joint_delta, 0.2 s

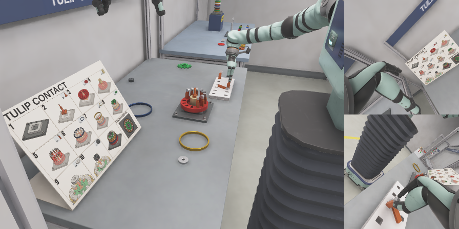R joints 17 64 -22 51 143 -107 -85, 336 -528 73, 1 3 -100, 0 100 3, 4, tips 13 28 104, 13 51 105, 5 37 62. L joints 91 82 -58 110 116 -106 91, 466 276 501, 0 0 -100, -99 -14 0, 81, tips 13 10 103, 18 -89 104, 3 -89 105. Torso joints 400. Base. Camera 266 685 563, 25 -82 -51, -95 -30 1

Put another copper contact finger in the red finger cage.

R507490499481495498488496t500504500i501496500m500500500 B500500500
